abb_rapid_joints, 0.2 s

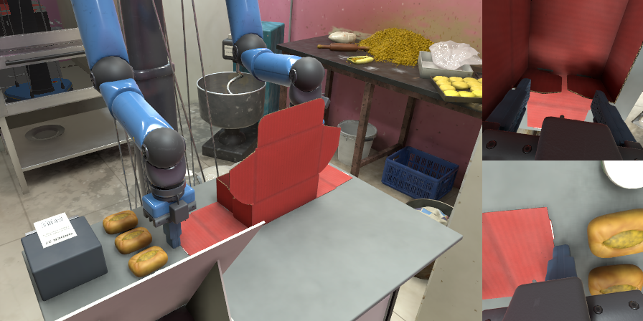R joints 5 17 71 0 -89 -9, 533 -255 46, -1 -1 -100, 8 -100 0, 0. L joints -13 17 84 0 -101 -76, 528 109 115, 0 1 -100, -100 -1 0, 83. Torso joints 845. Base. Camera 1126 -506 604, -70 51 -50, 59 81 0
T_ROB_R: MoveAbsJ [4.7,17.2,71.3,-0.4,-89.4,-9.2], vmax, fine, tool0;
T_ROB_R: g_MoveTo 0.0;
T_ROB_L: MoveAbsJ [-13.5,17.3,83.6,-0.4,-101.0,-76.0], vmax, fine, tool0;
T_ROB_L: g_MoveTo 83.0;
Set_torso [845.0];
Set_base [0.0,0.0,0.0];

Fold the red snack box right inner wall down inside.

T_ROB_R: MoveAbsJ [4.4,16.7,72.3,-0.1,-89.0,-8.9], vmax, fine, tool0;
T_ROB_L: MoveAbsJ [-13.2,17.9,81.7,0.1,-100.6,-76.3], vmax, fine, tool0;
T_ROB_L: g_MoveTo 83.3;
Set_base [0.2,0.0,0.0];
